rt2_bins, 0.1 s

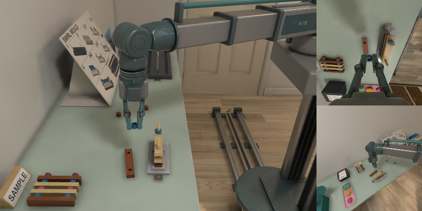R 711 445 125, 1 0 -100, -99 -13 -1, 15. Camera 649 1088 554, 0 -86 -50, -100 0 1

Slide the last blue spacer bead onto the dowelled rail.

0 116 134 129 128 128 128 255
